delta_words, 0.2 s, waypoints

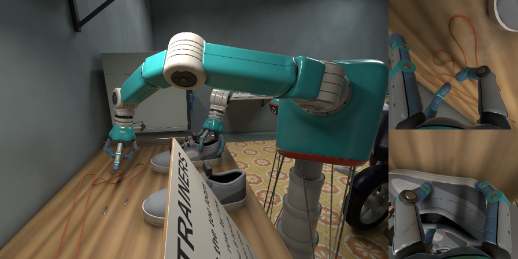R 47 310 698, -26 92 -31, 81 3 -59, 91, tips 0 -57 123, 59 0 124, 0 48 123, -54 0 123. L -271 295 607, -21 98 -5, 96 21 20, 16, tips 0 15 111, 96 0 109, 0 -15 111, -96 0 109. Base. Camera 364, -1 30 95, 100 3 0

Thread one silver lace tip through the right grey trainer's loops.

R down 1 tipaway 0 close 15t500538494i451495491m500456485r548495487 L right 2 up 4 near 6 close 1t500500500i500500500m500500500r500500500 B500500500
